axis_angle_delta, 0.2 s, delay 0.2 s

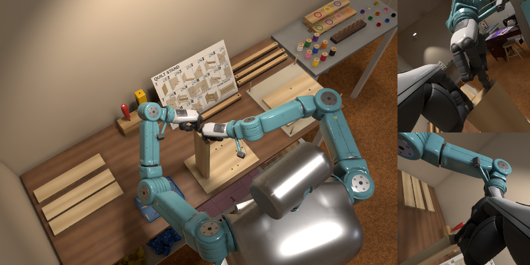R 434 114 1199, 31 19 -93, 50 80 33, 0, tips 21 44 81, 17 47 124, 6 44 74. L 484 131 1198, -11 -32 -94, 5 94 -33, 0, tips 21 -44 80, 18 -47 124, 6 -44 74. Base. Camera -207 349 2397, 48 -16 -86, -34 -94 -2

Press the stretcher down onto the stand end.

right position: 0.2 0.0 -1.9; rotation: -0.73 0.68 -0.02 0.6; thumb: 0.0 0.1 0.0; index: 0.0 0.1 0.1; middle: 0.0 0.0 0.0
left position: 0.1 0.0 -2.1; rotation: 0.81 0.59 0.04 0.5; thumb: 0.1 -0.1 0.0; index: -0.1 -0.1 0.0; middle: 0.0 0.0 0.0
